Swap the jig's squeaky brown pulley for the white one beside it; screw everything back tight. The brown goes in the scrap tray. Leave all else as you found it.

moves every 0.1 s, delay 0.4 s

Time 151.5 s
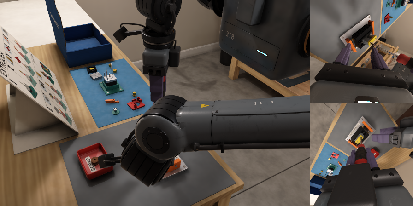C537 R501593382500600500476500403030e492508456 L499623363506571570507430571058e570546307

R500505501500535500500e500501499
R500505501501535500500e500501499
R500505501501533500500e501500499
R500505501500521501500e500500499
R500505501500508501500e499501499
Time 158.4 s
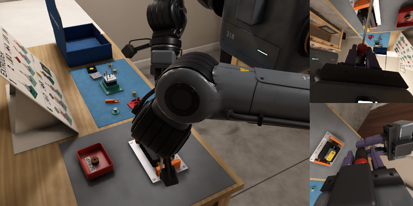C537 R503593365497581441488441420050e490501471 L503599363503564577400500505028e579545304

R490478537e503498547 L495514494491514502500
R489485533e502501540 L494518492488519503500
R492492523 L494520490487522503500
R496497509 L492521489486522505500
L491522488486523506500
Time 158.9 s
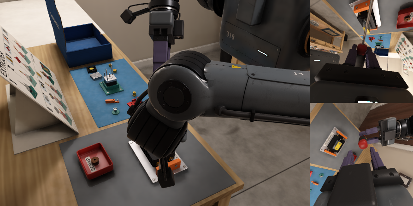C537 R502577381497580441488441420050e493495493 L503600362508567574401500511028e575542305

R500501500 L491522487486523507500
L491521489487523509500
R500500500 L492522490489523510500
L492522490490523510500
L492523492490523511500
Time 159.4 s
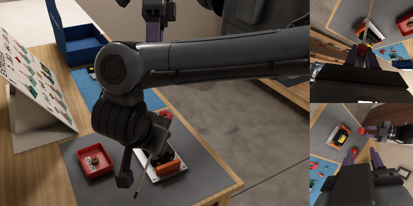C537 R498572390497581441488441420050e494495505 L499612357526583548413499549028e555530321

L493523494491523513500e500505497
L494523495493523514500e505510489
L495524495495522513500e506514486
L494523496496520512500e506514487
L495524497496517511500
